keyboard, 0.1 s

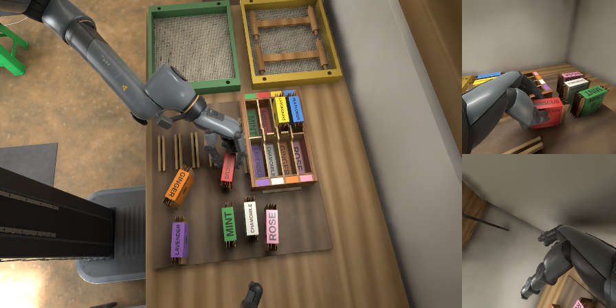R 68 386 -82, 68 -1 74, 71 26 -65, 96, tips 17 -13 122, 29 106 124, 6 107 125, -18 107 121. L -6 638 209, 13 79 -60, -99 14 -3, 12, tips 17 -26 123, 25 -66 125, 6 -44 75, -13 -40 67. Camera 722, 0 94 34, 100 0 0

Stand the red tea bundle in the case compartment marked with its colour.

L> r1 x12 thumb 0 -4 -1 index 0 4 -1 middle 0 0 -1 ring 0 0 -1
